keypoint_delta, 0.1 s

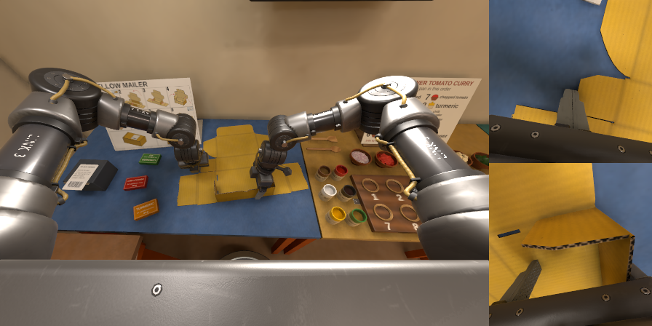R 48 607 322, -20 98 -4, 12 -1 -99, 98. L -209 608 413, -11 94 32, 98 6 16, 0. Base. Head 0 54. Camera 624, 0 81 58, 100 0 0

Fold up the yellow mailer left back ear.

R500509505499505495501496487 L504491502507500501497500499 B500500500
